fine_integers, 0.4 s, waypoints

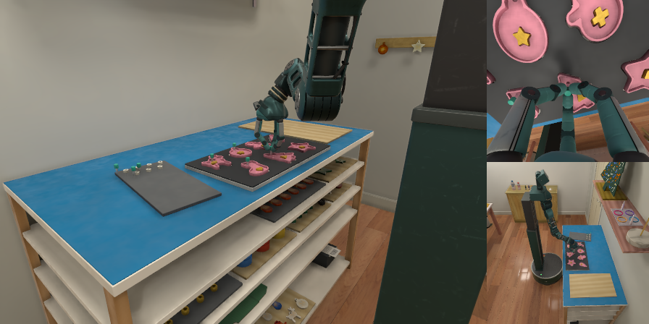R 388 -247 832, 0 0 -100, -75 -66 0, 6, tips 0 -11 151, 10 6 151, -10 6 152. Base. Camera -139 509 1115, 61 -71 -34, -76 -65 -1
38808,-24690,83235,-28616,12954,-18,594,0,-1125,15116,953,551,15128,-1000,577,15158,0,0,0

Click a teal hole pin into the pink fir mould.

38798,-24712,82483,-28690,12867,-14,0,0,193,14364,-708,-527,13967,682,-412,14072,3,0,-2
